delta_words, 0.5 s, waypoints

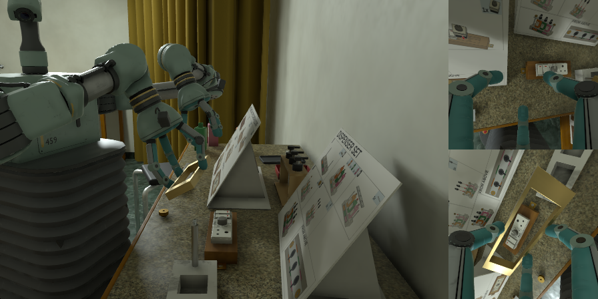R -78 224 667, 48 88 -7, -87 48 13, 65, tips 0 -39 147, 32 27 149, -32 27 149. L -37 201 918, 43 87 -24, 38 -42 -83, 68, tips 0 42 147, 37 -21 147, -37 -21 147. Base. Camera 430, 0 25 97, 100 -1 0

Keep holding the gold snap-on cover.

R right 60 down 80 away 70 tipaway 2 ccw 5 tipleft 23 close 15t500530490i492483497m508483497 L left 10 up 42 away 58 tipnear 3 ccw 9 tipright 2 close 1i501499500m498499500 B500500500
